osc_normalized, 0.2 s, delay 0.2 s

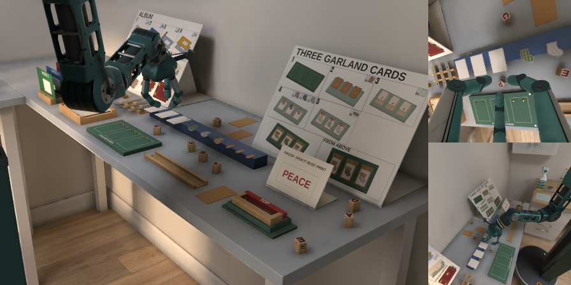R 416 322 959, 26 25 -93, -54 -76 -36, 34, tips 0 -25 152, 22 13 152, -22 13 152. Base. Camera -149 -966 1406, 45 81 -38, 87 -49 0

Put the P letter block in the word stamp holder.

[-0.027, 0.037, -0.075, 0.028, 0.000, 0.011, 0.53, 0.000, 0.000, 0.000, 0.000, 0.000, 0.000, 0.000, 0.000, 0.000, 0.000, 0.000, 0.000]
